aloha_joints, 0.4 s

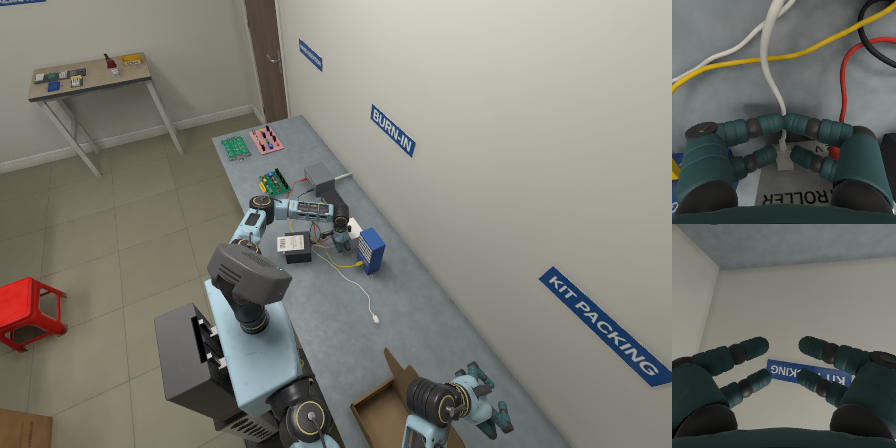R joints 71 92 -38 134 66 -86 -42, 465 -387 393, 77 -28 -58, 24 96 -14, 25, tips 19 -20 109, 19 20 109, -19 20 109, -19 -20 109. L joints 53 62 -64 93 72 -83 -68, 481 350 27, 1 1 -100, 12 99 1, 0, tips 19 6 108, 19 -7 108, -19 -14 108, -19 14 108. Torso joints 685. Base. Camera 89 -320 1146, 30 55 -78, 89 -46 2
[0.921, 1.080, -1.117, 1.624, 1.255, -1.449, -1.195, 0.00, 0.019, 0.006, 0.108, 0.019, -0.007, 0.108, -0.019, -0.014, 0.108, -0.019, 0.014, 0.108, 1.241, 1.605, -0.663, 2.333, 1.147, -1.495, -0.727, 0.22, 0.019, -0.020, 0.109, 0.019, 0.020, 0.109, -0.019, 0.020, 0.109, -0.019, -0.020, 0.109, 0.685, 0.000, 0.000, 0.000]

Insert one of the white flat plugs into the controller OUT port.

[0.920, 1.081, -1.118, 1.626, 1.254, -1.448, -1.195, 0.24, 0.019, 0.021, 0.109, 0.019, -0.021, 0.109, -0.019, -0.022, 0.109, -0.019, 0.022, 0.109, 1.240, 1.603, -0.663, 2.332, 1.146, -1.496, -0.727, 0.22, 0.019, -0.020, 0.108, 0.019, 0.020, 0.109, -0.019, 0.020, 0.109, -0.019, -0.021, 0.109, 0.685, 0.000, 0.000, 0.000]
